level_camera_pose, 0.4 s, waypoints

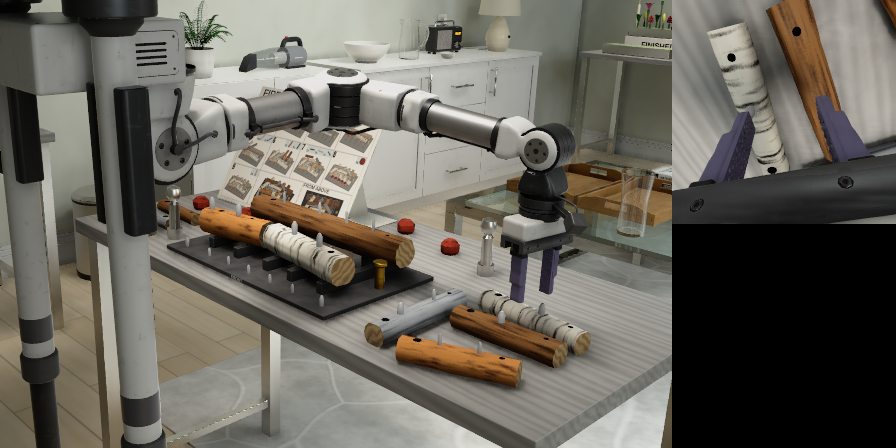R 313 474 1188, 0 100 0, -82 0 -58, 55. Base. Camera 565, 1 30 95, 100 -2 0
R578619547500600500418500442055 B500500500

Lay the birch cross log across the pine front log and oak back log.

R581628558501600501418501442055
